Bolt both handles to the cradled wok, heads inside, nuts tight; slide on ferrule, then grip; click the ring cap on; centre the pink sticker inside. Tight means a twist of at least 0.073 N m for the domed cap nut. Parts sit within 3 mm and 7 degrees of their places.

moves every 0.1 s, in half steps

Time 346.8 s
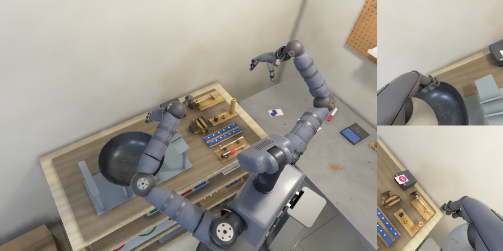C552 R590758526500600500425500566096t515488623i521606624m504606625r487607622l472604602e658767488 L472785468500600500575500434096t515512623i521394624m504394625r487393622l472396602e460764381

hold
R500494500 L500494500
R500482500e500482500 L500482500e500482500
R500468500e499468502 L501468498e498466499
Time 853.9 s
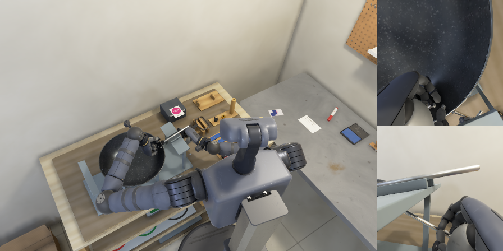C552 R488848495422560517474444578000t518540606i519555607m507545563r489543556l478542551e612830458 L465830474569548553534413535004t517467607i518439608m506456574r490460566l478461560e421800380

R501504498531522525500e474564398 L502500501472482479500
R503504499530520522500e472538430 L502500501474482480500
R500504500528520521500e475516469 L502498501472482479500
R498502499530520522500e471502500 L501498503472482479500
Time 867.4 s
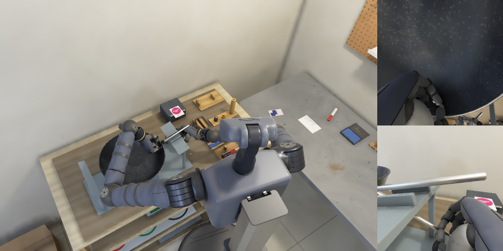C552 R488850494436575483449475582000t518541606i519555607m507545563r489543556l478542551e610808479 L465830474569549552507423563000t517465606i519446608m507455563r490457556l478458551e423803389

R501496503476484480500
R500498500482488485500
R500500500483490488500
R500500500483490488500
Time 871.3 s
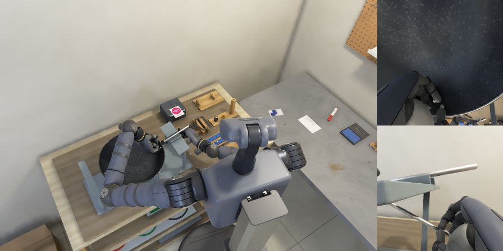C552 R488848495420555524480438576000t518541606i519555607m507545563r489543556l478542551e610834452 L465830474570549552507423563004t518467606i518439608m507456569r490459561l478461556e423803389

R503504499530522522500e473536438
R500502500530522522500e471514476 L503502503
R498502499531520523500e468504499
R499498497526514520500
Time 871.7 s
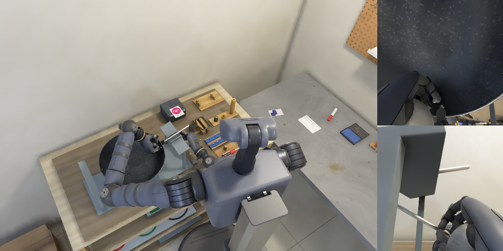C552 R488848496418534546502421562000t518541606i519555607m507545563r489543556l478542551e605838445 L465830474570549552507423563004t518467606i518439608m507456569r490459561l478461556e423803389

hold
R498496499503502503500 L504500502
hold
hold
Lt500496500i500505500m500500505r500501505l501500504
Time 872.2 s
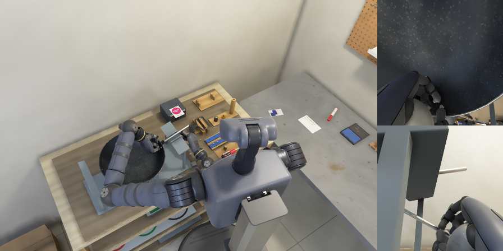C552 R488848496418530548505420559000t518541606i519555607m507545563r489543556l478542551e603838445 L465830475569549552507423563004t518467606i518439608m507456569r490459561l478461556e423803389

hold
Li500505500
Lt500502500i501505500
hold
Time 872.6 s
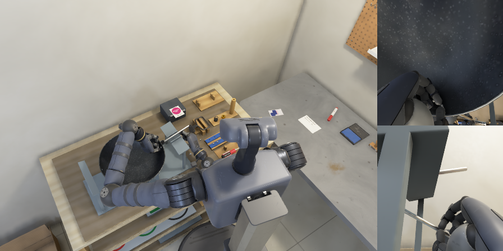C552 R488848496418530548505420559000t518541606i519555607m507545563r489543556l478542551e603838445 L465830475569549552507423563000t518464606i519445608m507456574r490460566l479461560e423803389

Lt500501500i500501500
Lt500497498i500502498m500500498r500500498l500500498
Lt500496498i500502498m500500497r500500497
Lt501495498i501504498m500500497l501500497
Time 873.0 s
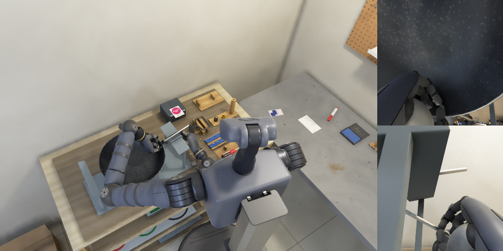C552 R488848496417530548505420559000t518541606i519555607m507545563r489543556l478542551e603838445 L465830475569549552507423563000t518465606i519446607m507456572r490460564l479461558e423803389

Lm500500497r500500497
Lm500500497r500500497l501500497
Lm500500497
Lm500500497r500500497l500500498
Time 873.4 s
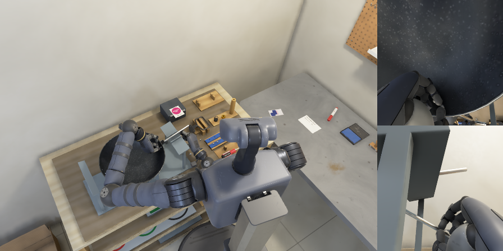C552 R488848496418530548505420559000t518541606i519555607m507545563r489543556l478542551e603838445 L465830475570549552507423563000t518465606i519446607m507456568r491460561l479461555e423803389

Lm500500497l500500498
Lm500500497r499499497l500500498
L502502501515510511500t500494498i501506497m500500497l500499498
L502502501544530533500m500500497
